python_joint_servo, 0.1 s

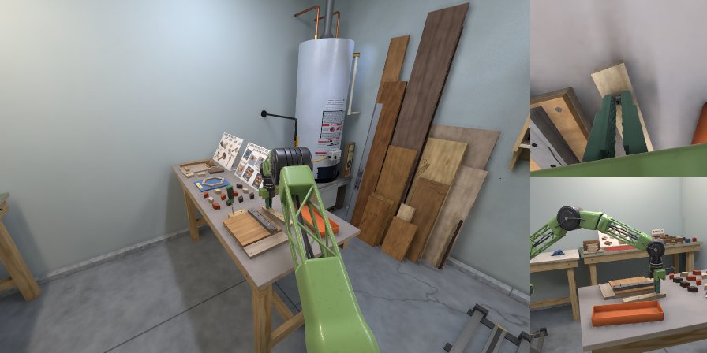R joints 2 56 62 0 62 -25, 1086 -44 20, 0 0 -100, 38 -92 0, 10. Torso joints 552. Base. Camera 31 178 670, 91 -17 -38, -19 -98 0
arm.servo_j([0.043, 0.982, 1.078, 0.001, 1.084, -0.433])
arm.gripper.move(0.010)
torso.move(0.552)
base.move(0.000, 0.000, 0.000)

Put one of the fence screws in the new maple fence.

arm.gripper.move(0.022)
